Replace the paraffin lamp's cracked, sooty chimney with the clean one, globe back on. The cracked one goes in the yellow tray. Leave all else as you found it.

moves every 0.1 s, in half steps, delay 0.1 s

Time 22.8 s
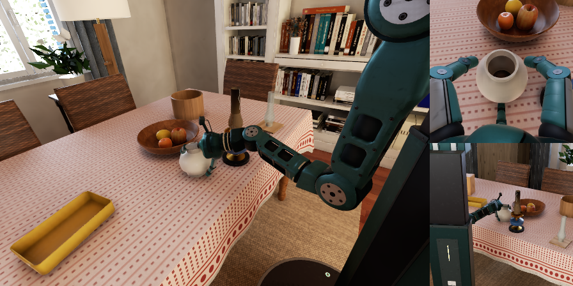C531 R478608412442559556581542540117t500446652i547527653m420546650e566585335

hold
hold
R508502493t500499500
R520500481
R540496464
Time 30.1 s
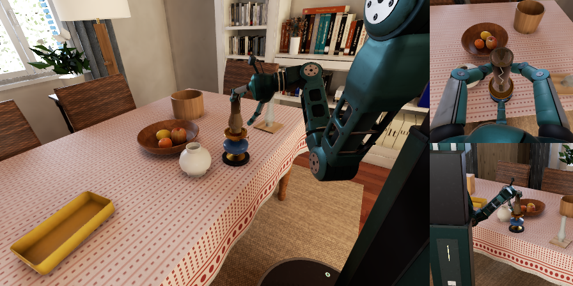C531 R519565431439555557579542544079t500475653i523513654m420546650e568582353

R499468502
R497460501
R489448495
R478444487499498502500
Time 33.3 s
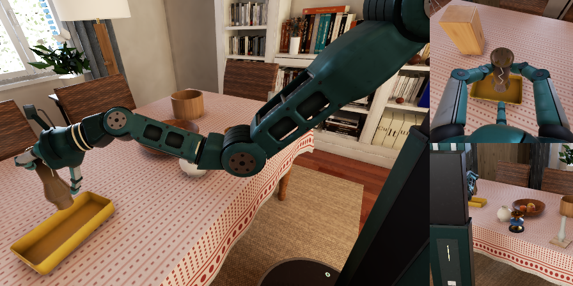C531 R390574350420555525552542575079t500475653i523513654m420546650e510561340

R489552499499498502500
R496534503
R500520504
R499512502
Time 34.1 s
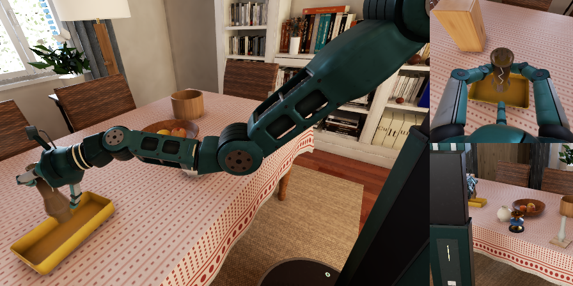C531 R389582349420554524551542575079t500475653i523513654m420546650e510561340

R497520496
R497536496503500499500
R498546499
R500546500
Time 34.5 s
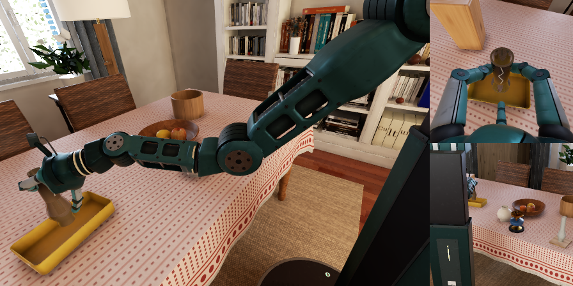C531 R389588349420555525551540576079t500475653i523513654m420546650e509560339

R499536502
R499530502
R498524504
R497520501
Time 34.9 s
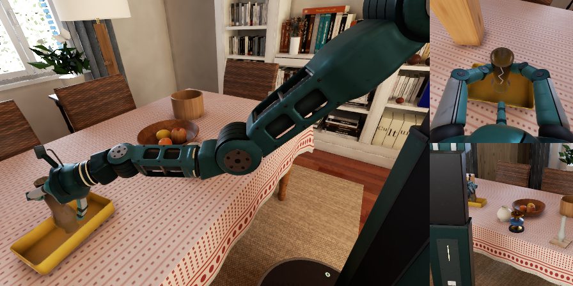C531 R389594349420554525551540576079t500475653i523513654m420546650e509560339

R497516501
R497512501
R497508501
hold
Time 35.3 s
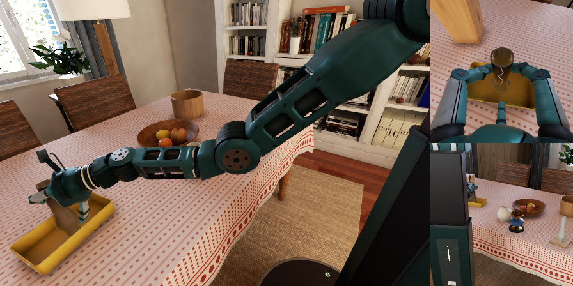C531 R389596349420554525551540576079t500475653i523513654m420546650e508559340

hold
hold
hold
R495506502
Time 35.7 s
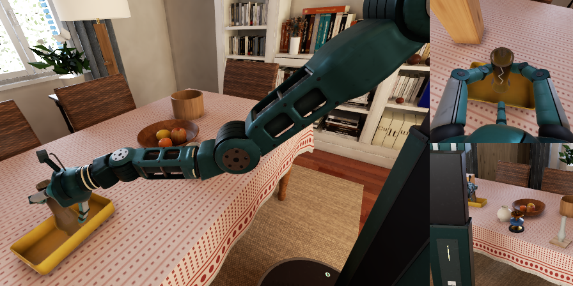C531 R389596349420554525551540576079t500475653i523513654m420546650e508559340

hold
hold
hold
Rt500484500i512507501
Rt500485500
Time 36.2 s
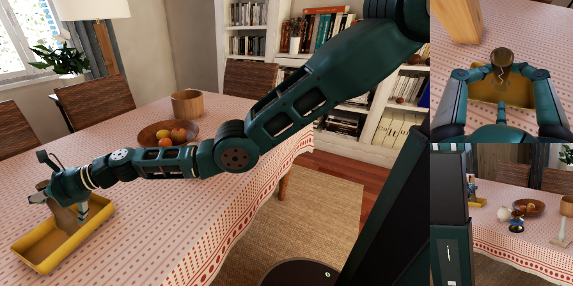C531 R389596349420554525551540576079t500475653i523513654m420546650e508559340

Rt500485499i512507501
Rt500483499i511507500
Rt500486499i510506498
R497506501t500492500i508505498
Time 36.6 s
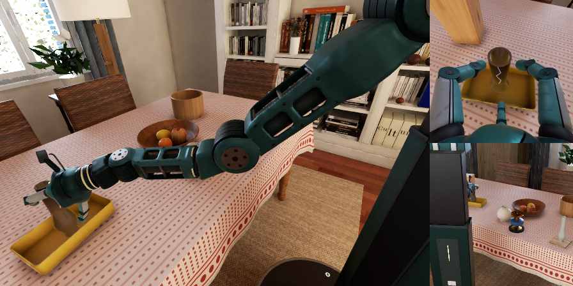C531 R389596349420554525551540576104t500454652i537521655m420546650e508559340

hold
hold
Rt500501500
hold
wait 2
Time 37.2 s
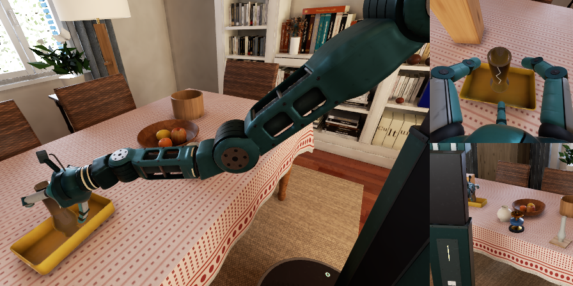C531 R389596349420554525551540576111t500450652i543525653m420546650e508559340

R510502498
R526500493
R553498483
R571492481
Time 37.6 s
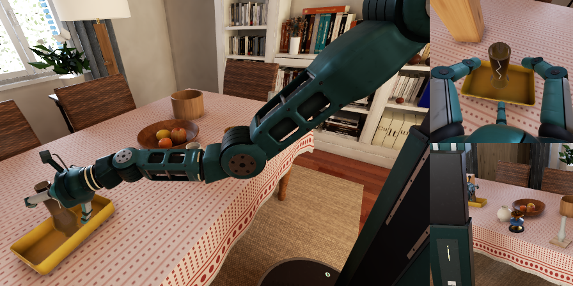C531 R394595347420555525551540576111t500450652i543525653m420546650e515565338

R584486492500502500500
R584478510500506500500
R576470541500512500500
R564464569500516500500
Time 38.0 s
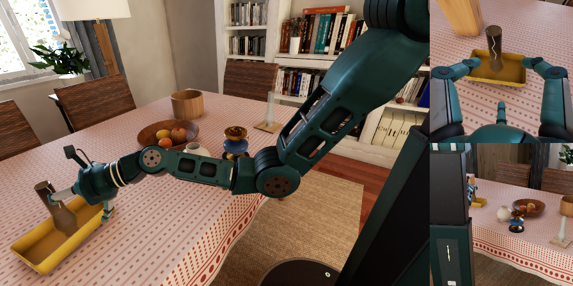C531 R412590348421555528554540574111t500450652i543525653m420546650e532576337

R556458585500520500500
R552458590500520500500
R551458592500520500500
R552458590500520500500
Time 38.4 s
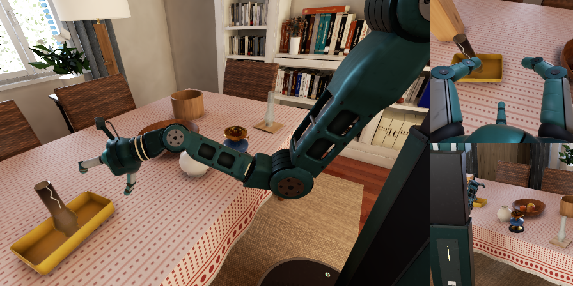C531 R424581367426554539564541566111t500450652i543525653m420546650e538579340

R555458589500520500500
R555462589500520500500
R557466588500520500500
R560468587500520500500
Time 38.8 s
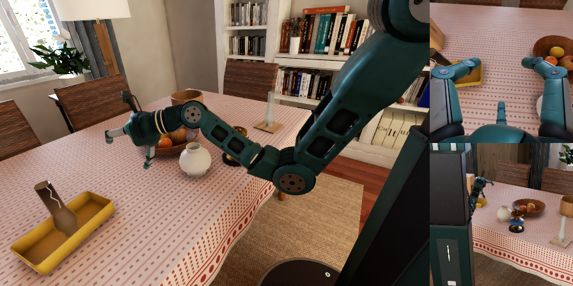C531 R436572385432554548572541556111t500450652i543525653m420546650e542580344

R563472586500522500500
R564476587502522501500
R567480586502522501500
R571484583500522500500
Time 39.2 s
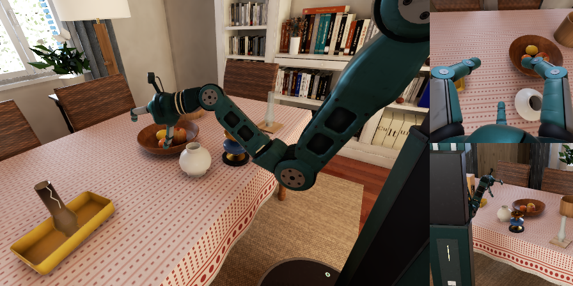C531 R450566403439554558579541545111t500450652i543525653m420546650e545580347

R573488582500524500500
R576492582500524500500
R579496581500524500500
R579498579501524498500
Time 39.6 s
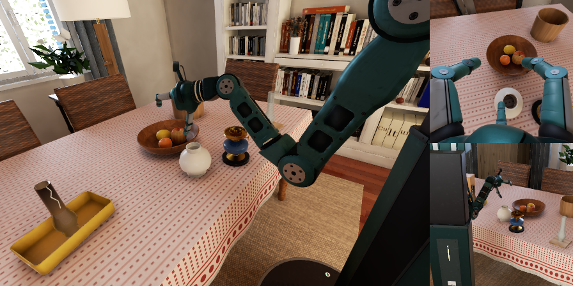C531 R467563421450554567586542531111t500450652i543525653m420546650e549580351

R580502577501524498500
R580502577500524500500
R581506575500524500500
R581508575502522501500
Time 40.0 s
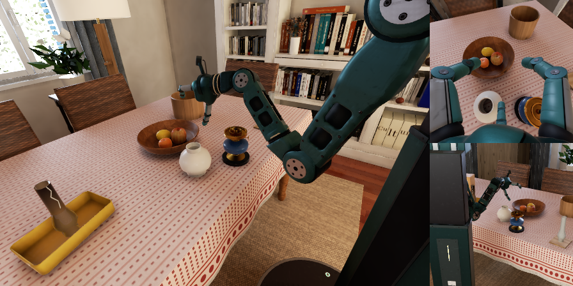C531 R485563437462554575590542516111t500450652i543525653m420546650e553581353

R585510573502522501500
R586512571500524500500
R586514566500524500500
R585516564500522500500
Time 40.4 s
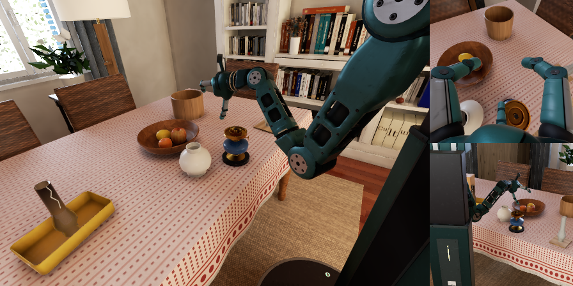C531 R503565451474554580591542501111t500450652i543525653m420546650e557580356

R585520559501520498500
R584522556501520498500
R583524554500520500500
R584526552500520500500
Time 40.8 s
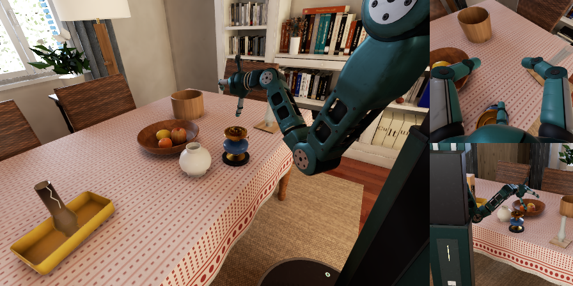C531 R522569463486554583590542488111t500450652i543525653m420546650e561580358

R585528550500520500500
R585528548500520500500
R586530547500518500500
R586532547501518498500
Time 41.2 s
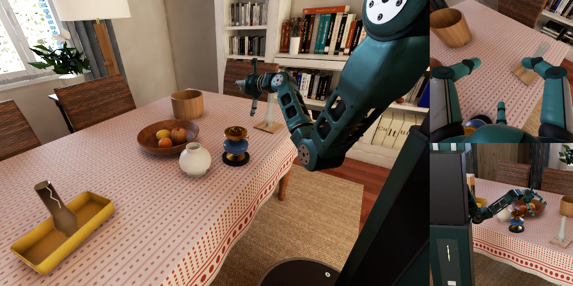C531 R540575473497554584587542476111t500450652i543525653m420546650e565580361

R586532547503518499500
R585530546502518501500
R576528539500516500500
R564524533500514500500
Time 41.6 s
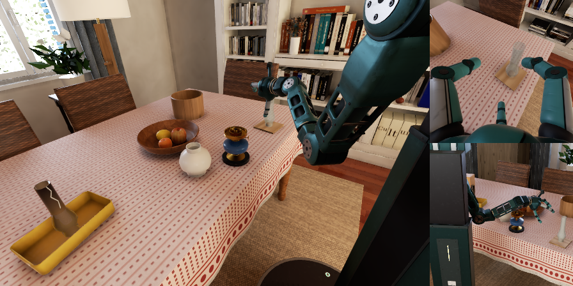C531 R558580483507553584584543466111t500450652i543525653m420546650e569578365

R544518524500510500500
R526510515500506500500
R514506509
R506506505500502500500
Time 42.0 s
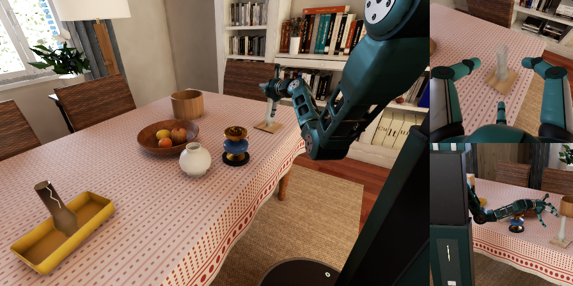C531 R565583486512553584582543462111t500450652i543525653m420546650e570577367

hold
R500504500
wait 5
R502502501
hold
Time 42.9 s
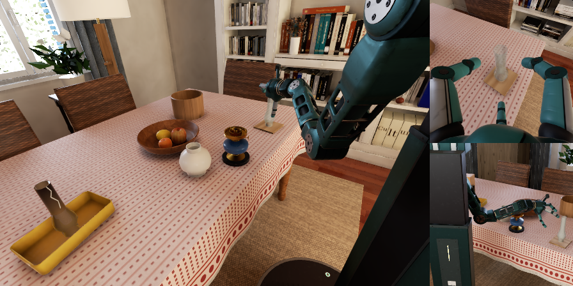C531 R566583486512553584582543461111t500450652i543525653m420546650e570577367

hold
hold
R500512509
R500526518
R499544529
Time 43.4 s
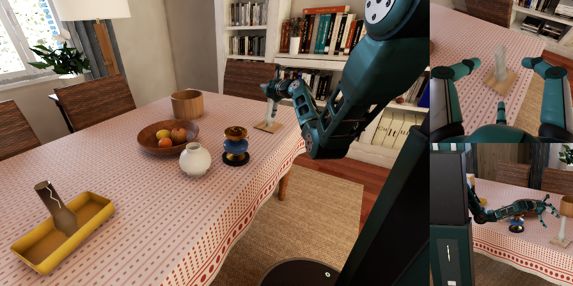C531 R566585488512553584582543461111t500450652i543525653m420546650e570577368

R500556536
R502558541
R503550544501500498500
R503534535
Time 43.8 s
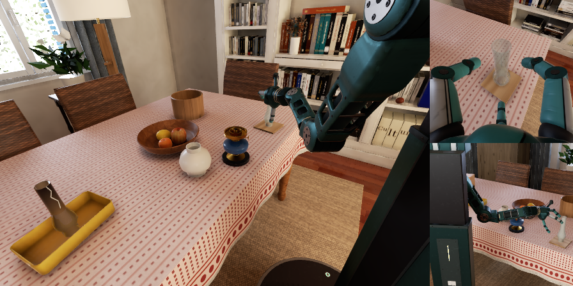C531 R566595496512553584582543461111t500450652i543525653m420546650e571573375

R504518524
R502508514
R500504509
hold
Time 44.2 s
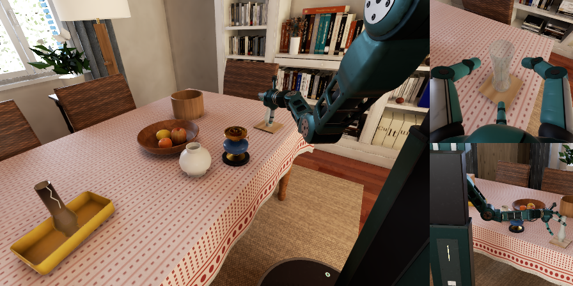C531 R567597499513553584582542461111t500450652i543525653m420546650e571571378

hold
hold
Rt500515500i488493500
Rt500516502i489493501
Rt500516501i489494501
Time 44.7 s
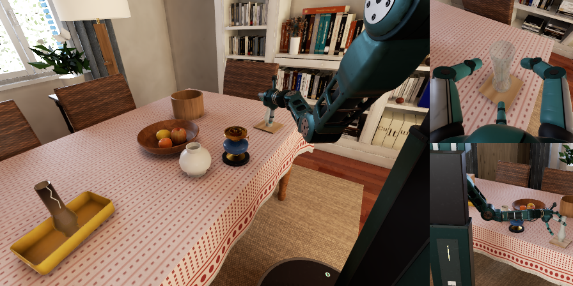C531 R567597499513553584582542461098t500461653i536521653m420546650e571571378

Rt500516500i489494500
Ri488493499
Rt500508499i489494499
Ri493496499
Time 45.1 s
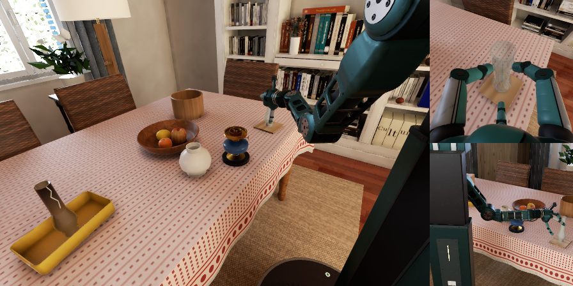C531 R567597499513553584582542461081t500474653i525515654m420546650e571571378

Rt500505498i489494497
Rt500507497i486492495
Rt500508497i485491494
Rt500510496i484491493
Rt500512495
Rt500513495
hold
R501506503
R501508503
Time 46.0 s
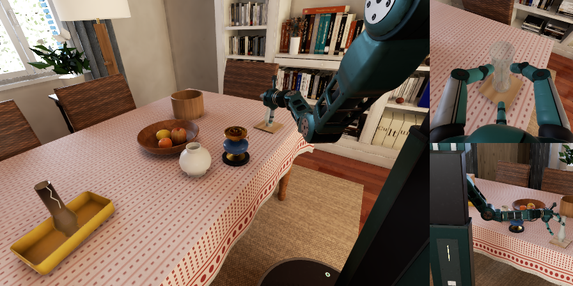C531 R567597499513553584582542461079t500475653i524514654m420546650e571571378

hold
R499506502
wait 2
R499502502
R499496502
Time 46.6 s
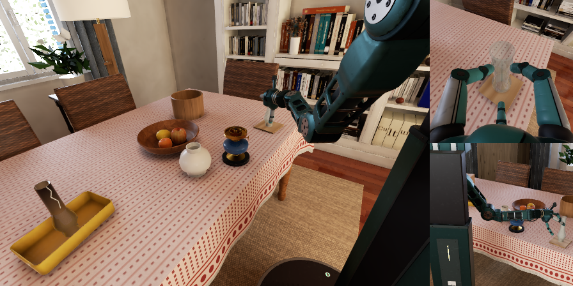C531 R567597500513553584582542461079t500475653i524514654m420546650e571571379

R499484502
R501470503500500500500
R498456499
R496442494500496500500
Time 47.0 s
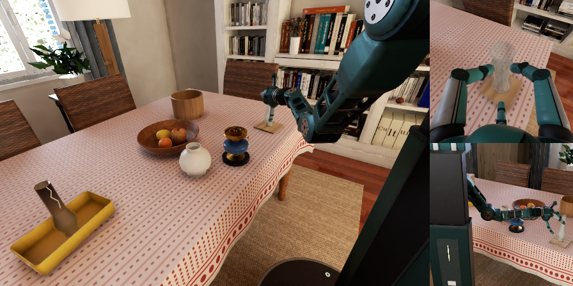C531 R567593500512553584582542461079t500475653i524514654m420546650e571571378

R485436480500490500500
R477436464500486500500
R464444447500480500500
R455452432500472500500
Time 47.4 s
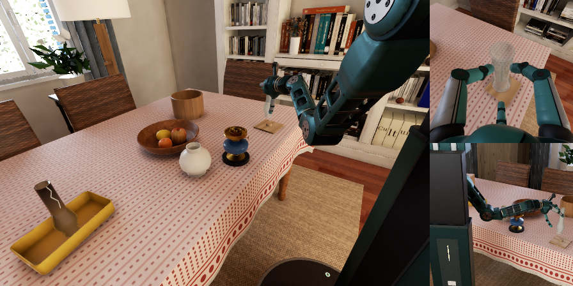C531 R563579494506553584585542467079t500475653i524514654m420546650e571573375

R449460422500468500500
R446462418500466500500
R445464417500464500500
R443464416500464500500
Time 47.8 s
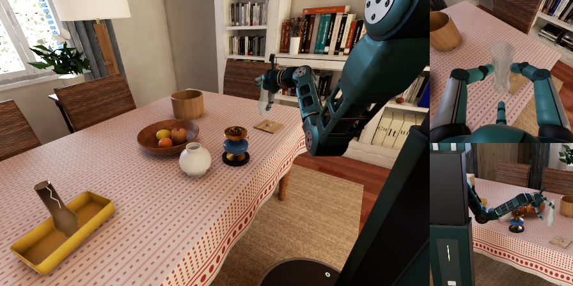C531 R551570477487553583590542487079t500475653i524514654m420546650e571577367

R442464418500464500500
R442464418500464500500
R442462418499464502500
R442464418499464502500
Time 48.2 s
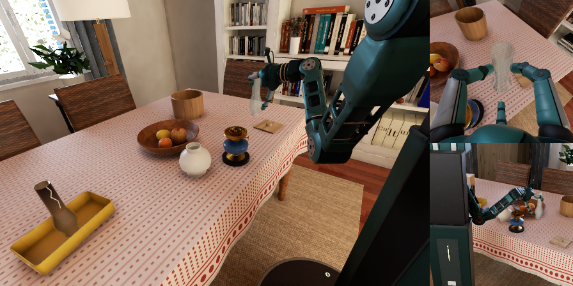C531 R539562460467554578590541510079t500475653i524514654m420546650e571579363

R442464418502466501500
R443466421502466501500
R447472425499466502500
R452484434499470502500
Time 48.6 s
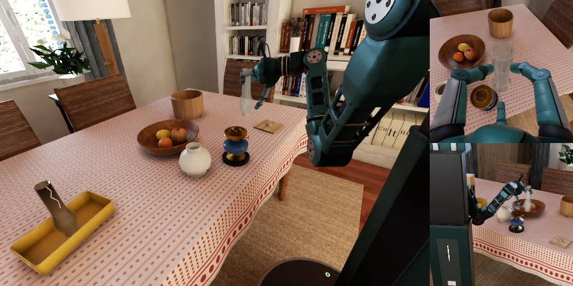C531 R527554442450553568585542531079t500475653i524514654m420546650e570579362

R461504448499476502500
R472524462500482500500
R483536476500488500500
R490538488
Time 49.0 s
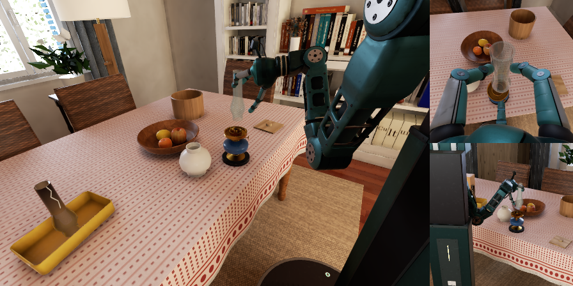C531 R520556432440553559580542543079t500475653i524514654m420546650e568581358

R495530496499496502500
R498522499
R499512502
R499508502
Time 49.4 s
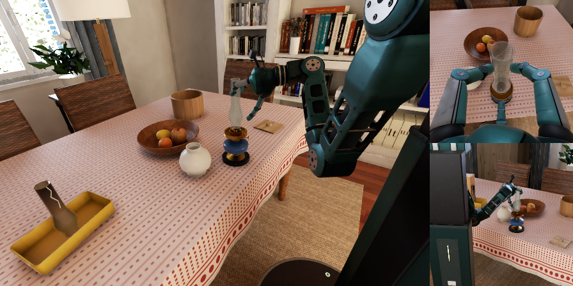C531 R519561431438553558578543545079t500475653i524514654m420546650e568582355

hold
hold
hold
hold
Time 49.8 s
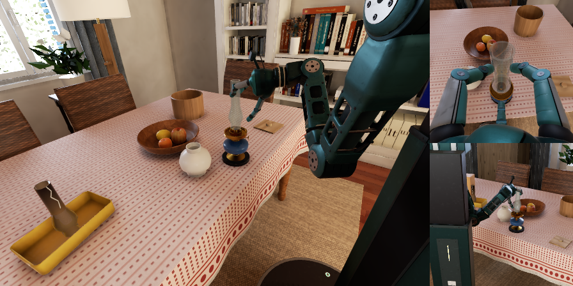C531 R519562431438553558578543545079t500475653i524514654m420546650e568582354

hold
R502500501
hold
hold
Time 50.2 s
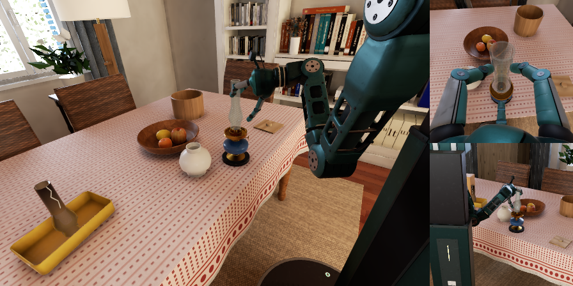C531 R519561431438553558578543545079t500475653i524514654m420546650e569582355

hold
R497508501501500498500
R496514500504500497500
R497518501
